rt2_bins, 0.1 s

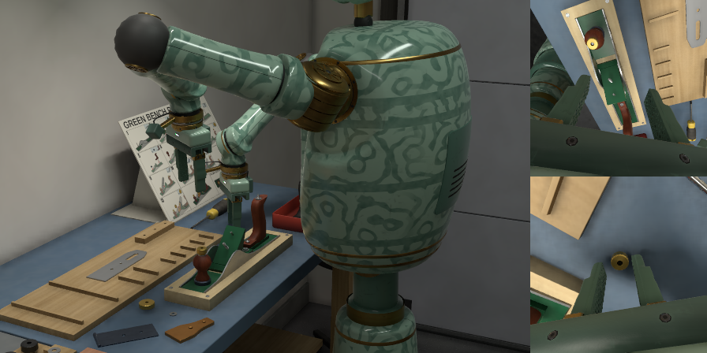R 454 -138 913, 0 1 -100, 70 -71 -1, 31. L 383 172 1120, 0 -10 -100, 87 -50 5, 64. Base. Camera -453 1501 1616, 43 -85 -30, -89 -45 0

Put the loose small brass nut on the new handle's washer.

0 129 128 124 128 128 128 183 128 128 128 128 128 128 107 128 128 128
